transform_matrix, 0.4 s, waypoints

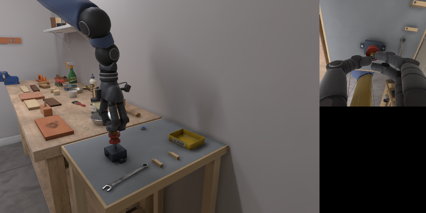R 532 -532 113, 0 0 -100, -52 -86 0, 1, tips 0 -14 159, 15 14 161, -15 6 158. Base. Camera -61 -886 405, 92 27 -29, 29 -96 1
matrix: 0.856 -0.517 -0.001 0.532 -0.517 -0.856 -0.001 -0.532 -0.001 0.001 -1.000 0.113; gripper: 0.001; thumb: 0.000 -0.014 0.159; index: 0.015 0.014 0.161; middle: -0.015 0.006 0.158
base: 0.000 0.000 0.000

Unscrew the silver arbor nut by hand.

matrix: 0.972 0.235 -0.001 0.531 0.235 -0.972 0.001 -0.537 -0.001 -0.001 -1.000 0.112; gripper: 0.000; thumb: 0.000 -0.008 0.156; index: 0.015 0.004 0.156; middle: -0.015 0.006 0.157
